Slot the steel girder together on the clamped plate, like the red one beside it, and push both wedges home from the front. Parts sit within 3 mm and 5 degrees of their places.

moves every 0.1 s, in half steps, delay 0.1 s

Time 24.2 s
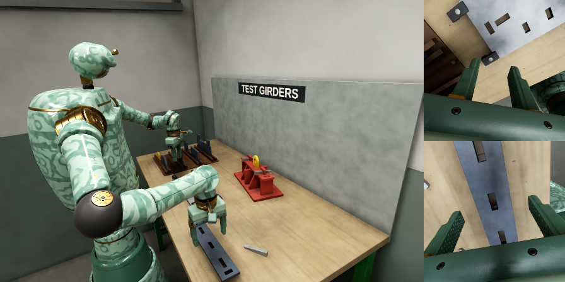C520 R488639394500600500410500456090e439571342 L443621522500600500465500406040e400580578

L455498561500538500500
L455500561500538500500
L455500561502538500500
L454500558502538500500
L454500558500538500500
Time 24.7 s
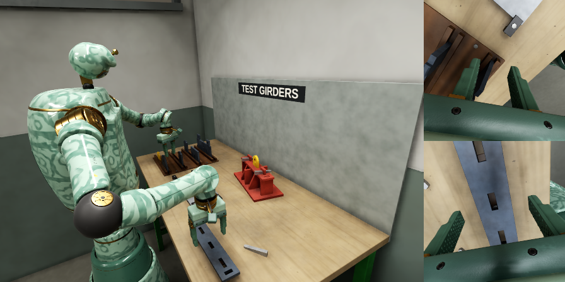C520 R488639394500600500410500456090e439571342 L431621538500600500434500425040e380578588

L456502557500538500500e420472521
L459506555502536500500
L465510547502530500500
L475512533500520500500
R500500500 L485510517500512500500
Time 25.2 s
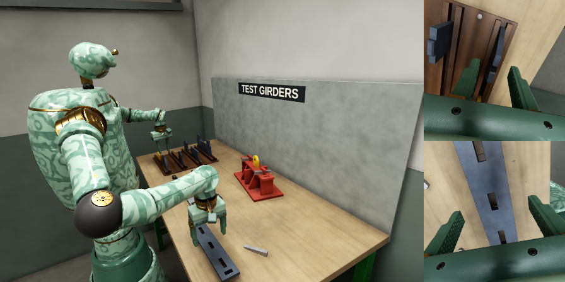C520 R488639394500600500410500456090e439571342 L420622553500600500413500450040e360569593

L494504507
hold
hold
L498518501
L498538501
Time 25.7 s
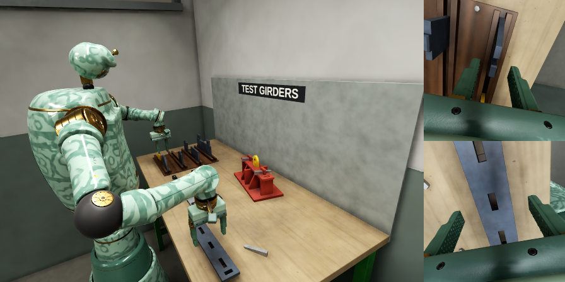C520 R488639393500600500410500456090e439571342 L418623555500600500411500455040e357567594

L498558501502500500500
L498572500
L498564500
L500544500
L500520500
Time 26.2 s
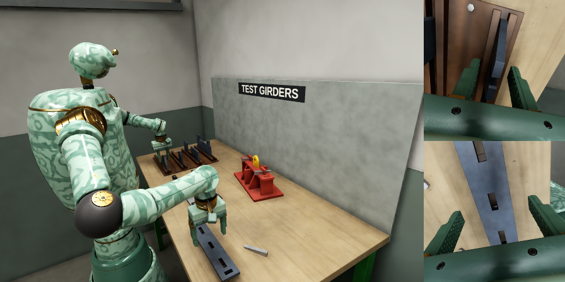C520 R488639394500600500410500456090e439571342 L417638555499600501411500455040e355574591

L500506500
hold
L498498500500500500460
hold
hold
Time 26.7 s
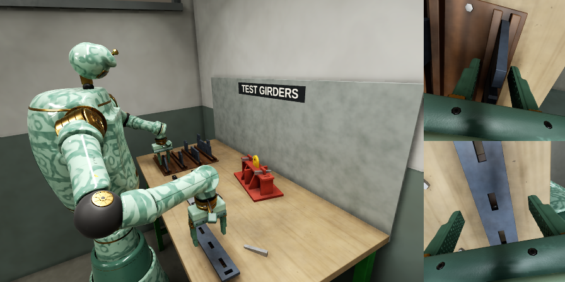C520 R488639394500600500410500456090e439571342 L417641555500600501411500455035e355576590

L500500500
L500498500
L500486500
L502470499
L505456495500496500500
L509452490500490500500
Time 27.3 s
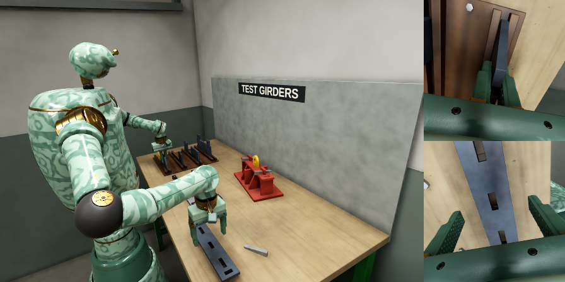C520 R488639394500600500410500456090e439571342 L417638555500600501411500455010e355575591

L520462478500480498500
L529476468500470500500
L533486461500466500500
L535490460500464498500e547540479
L533494459499464498500e547536477
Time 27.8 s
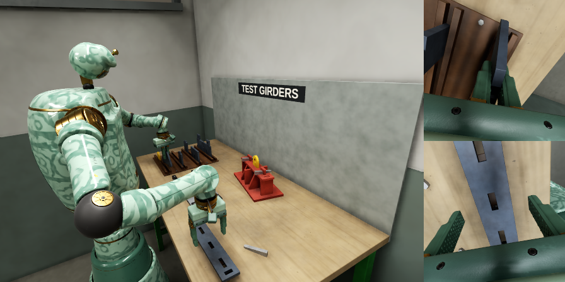C520 R488639394500600500410500456090e439571342 L423631549499600501422500437010e364578590

L533496461498464500500
L535496461498464500500
L535496461500464500500
L533498459500464500500
L533498459500464498500
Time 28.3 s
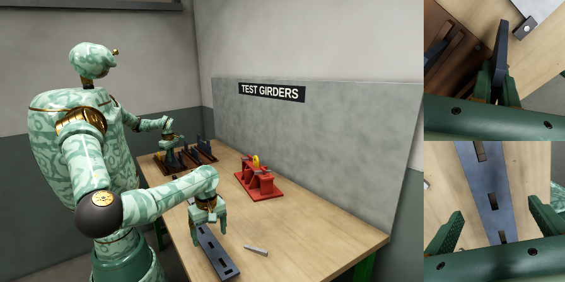C520 R488639394500600500410500456090e439571342 L433631538499600501448500415010e378585584

L533498461499464498500
L533498461498462500500
L533498461500464500500
L533498461500464500500e545510470
L533498461498464500500
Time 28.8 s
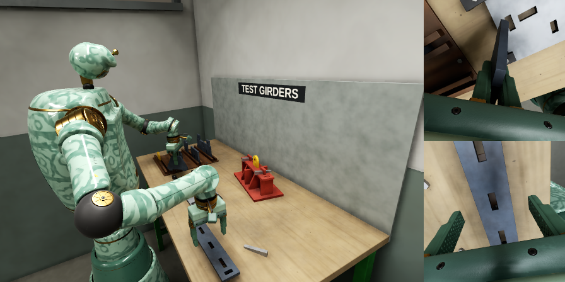C520 R488639394500600500410500456090e439571342 L442632528500600501480501402010e392588578

L533500461498464500500
L533500461500464500500
L533500459500464498500
L533502459500464498500
L533502461500464500500
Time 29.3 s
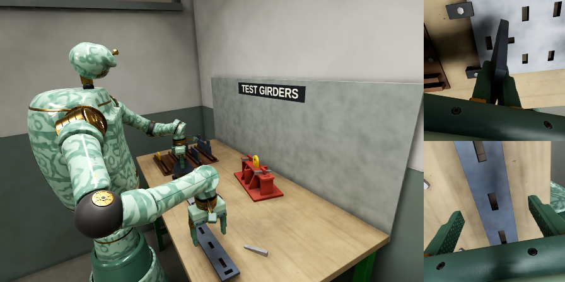C520 R488639394500600500410500456090e439571342 L452633517499600501514501401010e403590569

L530504462498466500500e530508462
L529506466498470500500
L521510476500478500500
L512510485500486498500
L504504493500492498500
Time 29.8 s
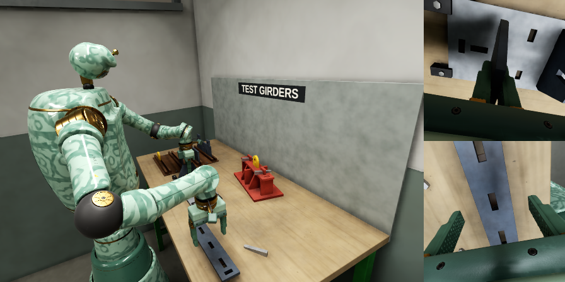C520 R488639393500600500410500456090e439571342 L460636508499600501542501409010e411591560

hold
hold
hold
L498504500
L500510500498502501500
L500512500
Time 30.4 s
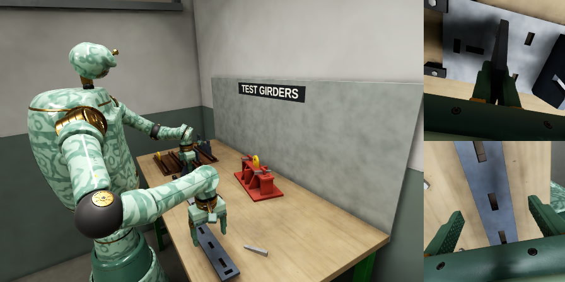C520 R488639394500600500410500456090e439571342 L461637507500600501545501411010e411592559

L500510500
L498510500
L498510500
L498508500
L500504500
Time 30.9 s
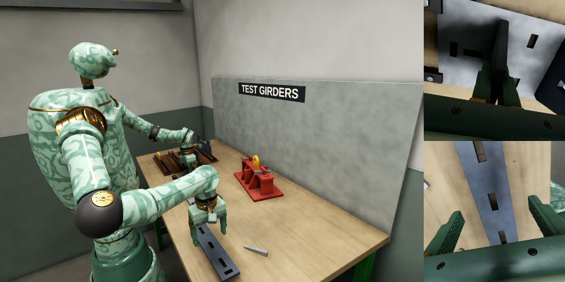C520 R488639393500600500410500456090e439571342 L461641507499600500544500410010e410594558

L500502500
hold
hold
L498504500500500500522
hold
hold
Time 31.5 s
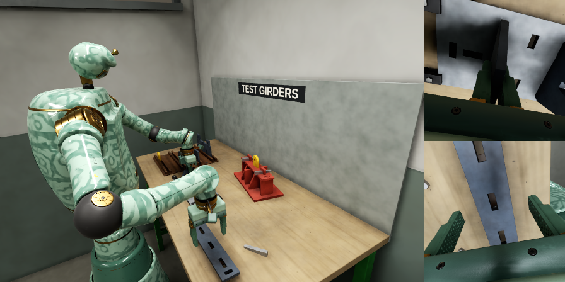C520 R488639393500600500410500456090e439571342 L461642507499600500544501410011e410594557

L500500500
L500490500
L500476500
L500454502
L498434501
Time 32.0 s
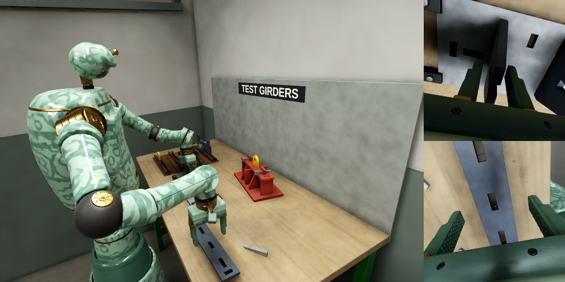C520 R488639394500600500410500456090e439571342 L461640507499600500544500410032e411593558

L501428513500504500508e521460522
L505438536500516500500e507464531
L507452560500526500500e492472537
L511468577500534500500e479482540
L512480584500538500500e472490536
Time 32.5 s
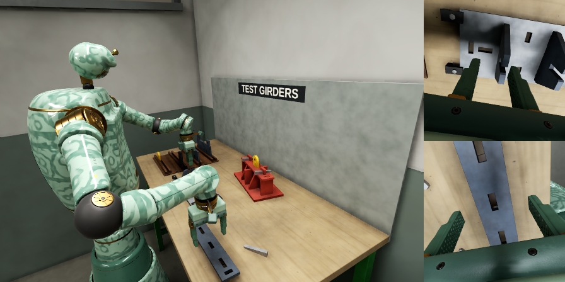C520 R488639393500600500410500456090e439571342 L462624514500600500535500406040e413584566

L513486586500538500500e469494531
L512488588502538500500e471496526
L511488585502538500500e476496523
L513488586500538500500e476496521
L513490586500538500500e479498517
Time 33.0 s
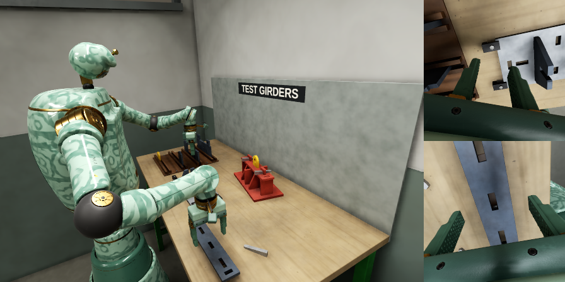C520 R488639393500600500410500456090e439571342 L465620538499600500499500400040e405582574

L513490586502538499500e482498512
L511492585502538499500e487500509
L513492586502538500500e490500506
L513492586500538500500e497498505
L513492584500538498500e497486512
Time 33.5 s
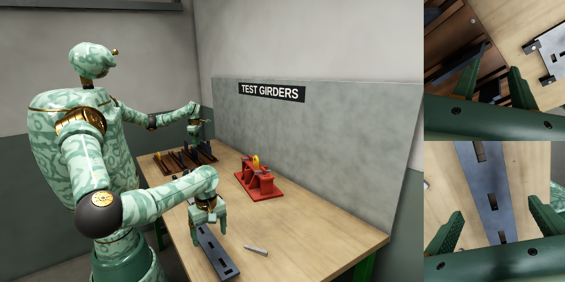C520 R488639394500600500410500456090e439571342 L468617561499600500464499407040e401582577

L513492586502540499500
L513492586502538499500
L512496584502538499500
L513498584500538498500
L515498586500538500500
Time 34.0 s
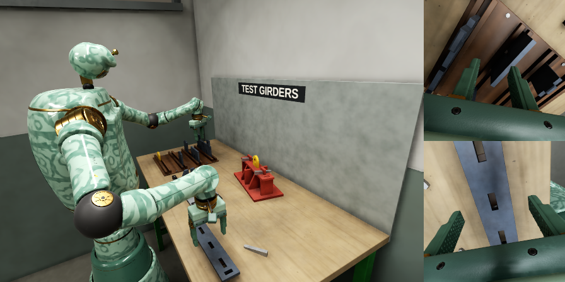C520 R488639394500600500410500456090e439571342 L471616584500600499434499425040e402579578

L513502584502538499500
L513508578502536499500
L510514565502530499500
L507520543502520499500
L505518522502510499500
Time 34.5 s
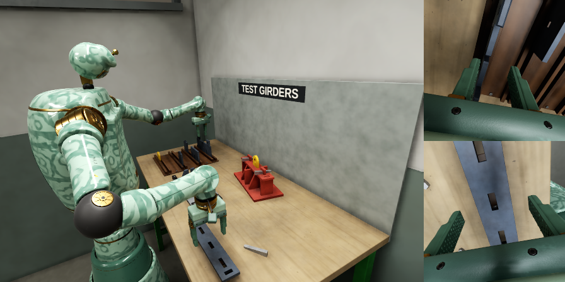C520 R488639394500600500410500456090e439571342 L474618606499600498413498451040e409573577

L504508507502504499500
L501500502
L500498500
hold
hold
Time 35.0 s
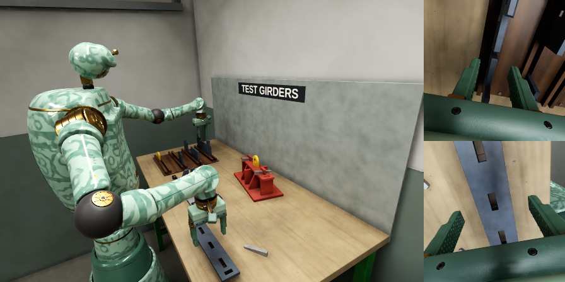C520 R488639394500600500410500456090e439571342 L475620608500600499411500455040e411572576

L500512498502500500500
L500526494
L500544494502500500500
L501560496
L500564498
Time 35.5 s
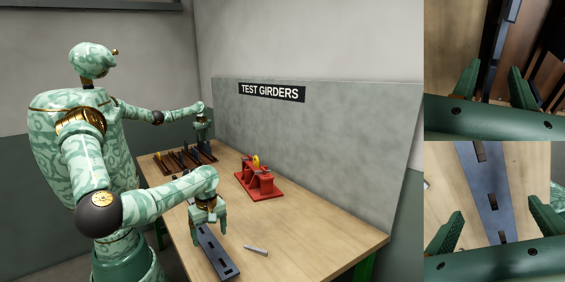C520 R488639394500600500410500456090e439571342 L475627608499600501411500455040e410574575

L500562500
L500548500
L500532500
L498516500
hold
